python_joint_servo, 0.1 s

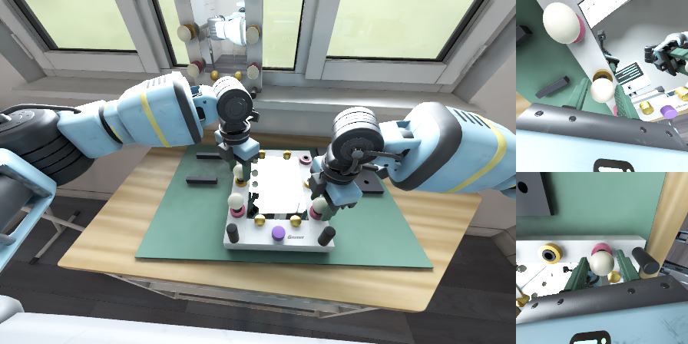R joints 121 37 -88 114 -90 92 152, 457 -135 86, -1 -1 -100, -97 -26 1, 50. L joints 122 22 -87 88 90 -92 -154, 550 80 95, 0 0 -100, -64 -77 0, 47. Torso joints 320. Base. Camera 220 5 459, 67 5 -74, 7 -100 0
right.servo_j([2.116, 0.642, -1.534, 1.996, -1.578, 1.606, 2.660])
right.gripper.move(0.050)
left.servo_j([2.135, 0.382, -1.527, 1.537, 1.563, -1.611, -2.682])
left.gripper.move(0.047)
torso.move(0.320)
base.move(0.000, 0.000, 0.000)

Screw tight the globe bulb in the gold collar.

right.servo_j([2.128, 0.642, -1.524, 1.996, -1.562, 1.617, 2.663])
left.servo_j([2.128, 0.383, -1.518, 1.538, 1.557, -1.616, -2.247])
left.gripper.move(0.053)
